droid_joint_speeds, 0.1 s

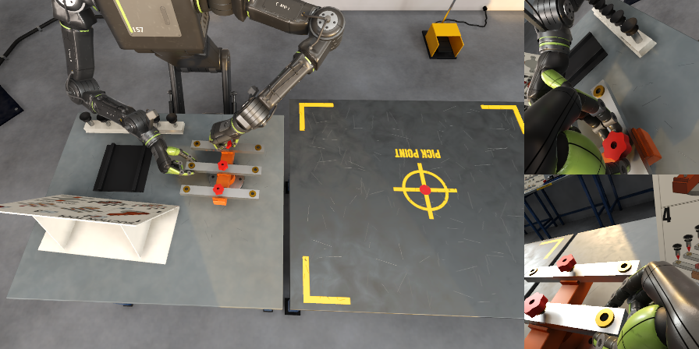R joints 22 20 -57 104 10 -37 90, 431 107 81, 2 84 -54, 100 -3 -1, 13, tips 16 26 124, 17 65 125, 6 45 63, -10 43 56, -22 42 51. L joints 84 69 -107 114 114 -49 -67, 351 220 105, 1 0 -100, 9 100 0, 25, tips 16 -26 124, 23 -67 125, 6 -65 125, -10 -40 63, -21 -39 57. Torso joints 416. Base. Camera 897 385 965, -45 -4 -89, -5 100 -3

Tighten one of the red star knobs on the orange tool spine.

[0.00, 0.00, 0.00, 0.01, -0.01, -0.01, 0.00, 1.00, 0.000, 0.000, 0.000, 0.000, 0.000, 0.000, 0.000, 0.000, 0.000, 0.000, 0.000, 0.000, 0.000, 0.000, 0.000, -0.07, -0.61, 0.18, -0.56, 0.25, -1.20, -1.52, 0.89, 0.001, 0.018, 0.010, 0.000, 0.000, 0.000, 0.000, 0.000, 0.000, 0.000, 0.000, 0.000, 0.000, 0.000, 0.000, -0.001, 0.000, 0.000, 0.00]
